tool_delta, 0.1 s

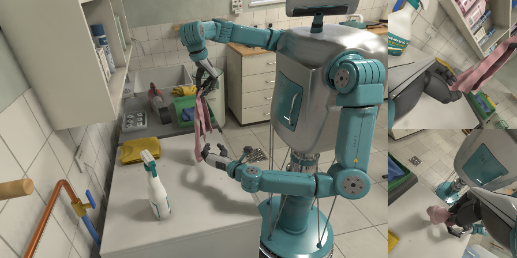R -12 365 845, -42 91 -1, 89 42 17, 0, tips 9 42 123, 21 43 123, 5 52 128. L 21 569 755, -3 7 100, 100 0 3, 26, tips 15 -26 124, 21 -67 126, 4 -68 125. Base. Camera 1555, -6 53 84, 99 10 0

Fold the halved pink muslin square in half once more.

R502501500503506489500t510529485i497483490m500483490 L499500500500500500499t500500500i500500500m500501500
